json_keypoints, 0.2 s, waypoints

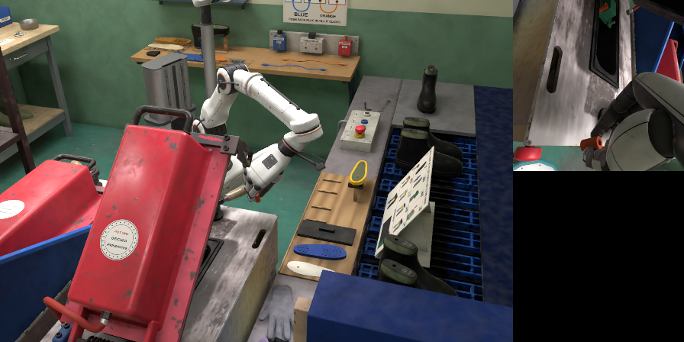R 527 -286 993, -46 16 -88, -22 -97 -7, 4, tips 22 49 176, 23 84 178, 10 64 89, -14 61 80, -31 59 73. Base. Camera 1408 -1386 1947, -53 67 -52, 79 61 -3
{"arm": {"points": [581.6, -305.0, 1098.5, 529.6, -274.1, 994.2, 524.4, -297.0, 992.7], "thumb": [21.8, 48.8, 176.2], "index": [22.5, 83.6, 178.0], "middle": [9.6, 63.6, 89.0], "ring": [-14.3, 60.6, 79.8], "little": [-31.4, 58.8, 72.6]}, "base": [0.0, 0.0, 0.000]}

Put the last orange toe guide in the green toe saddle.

{"arm": {"points": [582.1, -343.1, 1117.3, 525.6, -328.6, 1011.9, 523.9, -348.6, 1012.0], "thumb": [22.7, 57.2, 174.1], "index": [23.6, 75.8, 175.8], "middle": [9.5, 63.6, 88.8], "ring": [-14.9, 60.4, 80.0], "little": [-30.6, 58.4, 73.5]}, "base": [0.1, 0.1, 0.000]}
